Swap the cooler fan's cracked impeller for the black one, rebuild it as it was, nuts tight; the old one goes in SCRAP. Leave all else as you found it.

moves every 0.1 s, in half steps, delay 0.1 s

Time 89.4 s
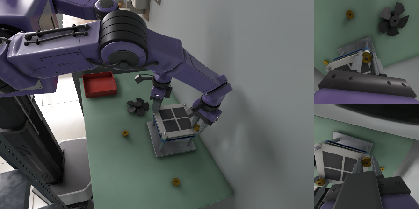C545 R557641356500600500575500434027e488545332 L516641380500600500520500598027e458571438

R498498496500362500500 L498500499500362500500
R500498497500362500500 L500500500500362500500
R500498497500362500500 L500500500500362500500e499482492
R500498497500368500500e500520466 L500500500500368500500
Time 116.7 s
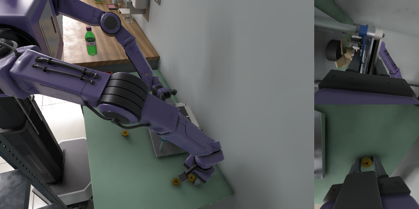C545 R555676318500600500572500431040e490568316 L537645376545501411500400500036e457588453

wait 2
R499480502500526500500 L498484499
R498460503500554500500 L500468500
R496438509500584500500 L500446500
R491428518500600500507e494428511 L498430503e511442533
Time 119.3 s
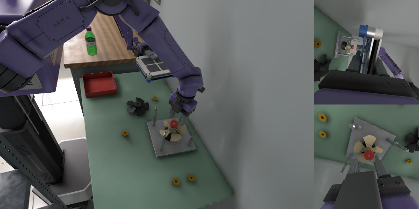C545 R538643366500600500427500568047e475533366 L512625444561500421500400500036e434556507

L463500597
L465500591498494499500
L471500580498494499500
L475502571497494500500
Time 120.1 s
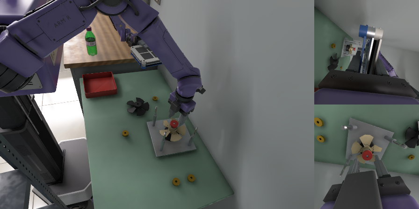C545 R537644368500600501434500575047e474533367 L502625472566501425501400500036e421554516

L499498504
hold
hold
hold
hold
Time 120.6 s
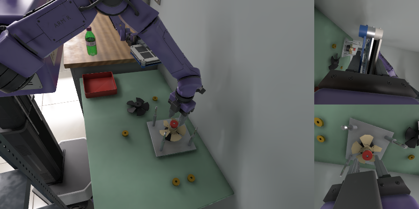C545 R537644368500600501434500575047e474533367 L502625473566501425501400500036e420554516

L498498499
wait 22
R496518499
R493536500497500500500
R493550500
R496550499
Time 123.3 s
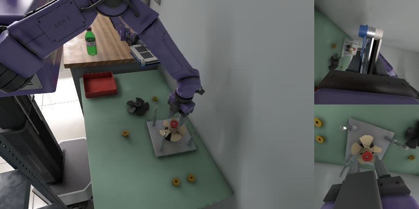C545 R537646368500600501434500575047e475535367 L502625473566501425501400500036e420554516

R500534500
hold
hold
R498500499500500500460
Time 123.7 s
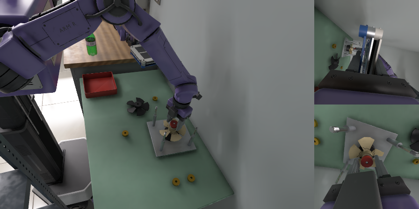C545 R536653368500600499434500575047e477539368 L502626473566501425501400500036e420554516

R498500499500500500460
R498500499500500500464
hold
R498500499500492500500
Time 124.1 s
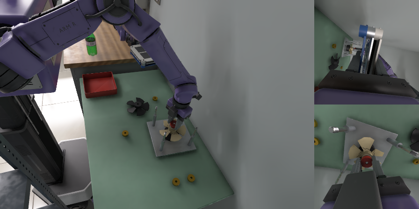C545 R536653368500600499434500575033e477539368 L501626473566501425501400500036e420554516

R498500499500454500500
R498500499500410500500
R498500499500376500500
R498500499500362500500
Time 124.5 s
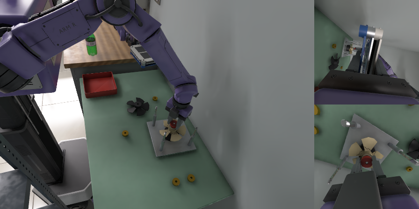C545 R536653368500600499415500553033e477538366 L502626473566501425501400500036e420554516

R498500499500358500500
R498500499499358502500
R498500499499358502500
R498500499499356502500e517498443
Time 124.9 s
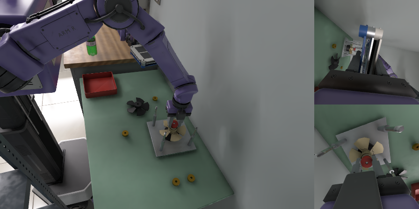C545 R536653368501600499401501486033e479536360 L502626473566501425501400500036e420554516

R498500499500356500500
R498500499499356502500
R498500499499358502500
R498500499499358502500
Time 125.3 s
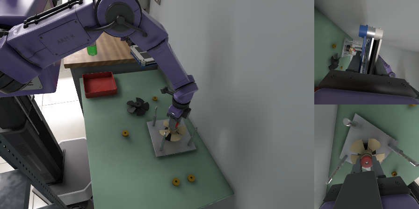C545 R537653368501600500451501413033e482536351 L502626473566501425501400500036e420554516

R498500499499358502500
R498500499499356502500
R498500499499356502500
R498502499497356500500
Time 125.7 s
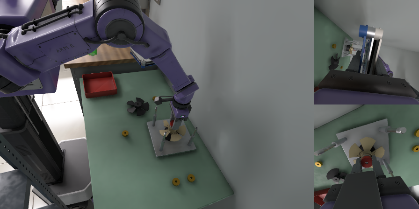C545 R537653368501600501529501404033e484537342 L502626473566501425501400500036e420554516

R498502499497358500500
R498502499497358500500
R498502499500358500500e509528444
R498502499500356500500
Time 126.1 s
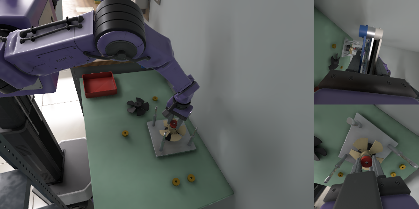C545 R537653368500600500589500455033e486540333 L502626473566501425501400500036e420554516

R498502499500356500500
R498502499500356500500
R498502499500358500500
R498502499500358500500e505538456
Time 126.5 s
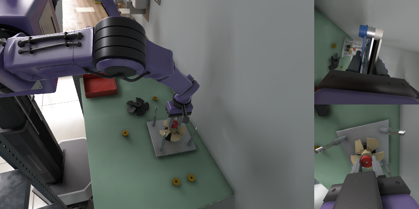C545 R537653368500600500594500534033e487545325 L501626473566501425501400500036e420554516

R498502499500358500500
R498502499500356500500
R498502499499356502500
R498502499499356502500
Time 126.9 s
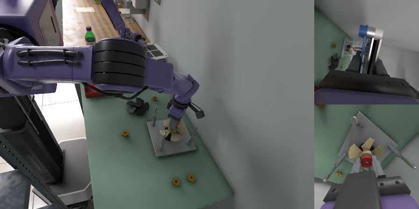C545 R536653368500600500540500592033e488550319 L502625473566501425501400500036e420554516

R498502499499358502500e500536473
R498502499499356502500
R498502499500356500500
R498502499500364500500
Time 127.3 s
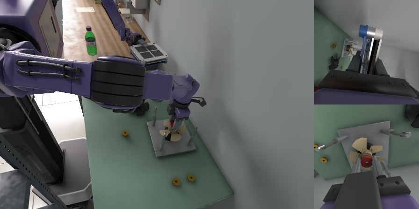C545 R537653368500600500461500592033e488555314 L502626473566501425501400500036e420554516

R498502499500402500500
R498502499500446500514
hold
hold
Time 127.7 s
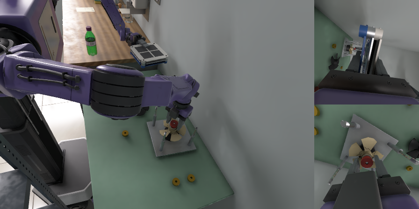C545 R537653368500600500421500561046e488559312 L502626473566501425501400500036e420554516

hold
R499498502500508500500
R499498502500544500500
R500498500500588500500e502486511
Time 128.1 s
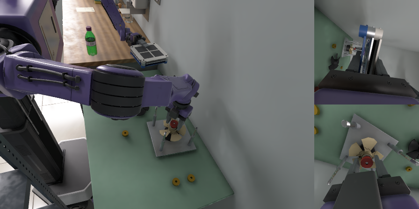C545 R536653368500600500421500561047e488559312 L502626473566501425501400500036e420554516

R498500499500622500500
R498500499500638500500
R498498499500642500500e502474521
R499498502500644500500
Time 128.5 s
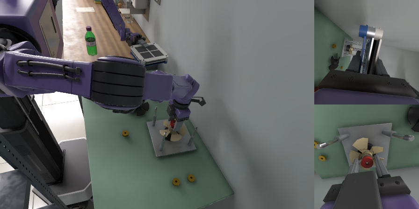C545 R536653368500600500465500594047e488556314 L502626473566501425501400500036e420554516

R500498500500644500500
R500500500500644500500
R498500499500644500500
R500500500500644500500e498470533
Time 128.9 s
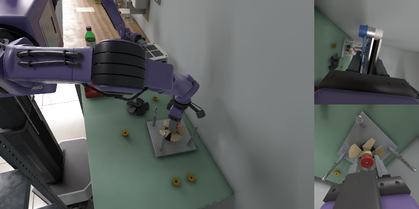C545 R536653368499600500544500590047e488550318 L502626473566501425501400500036e420554516

R500498500500642500500
R500498500500642500500
R501498498500642500500
R498498499500644500500
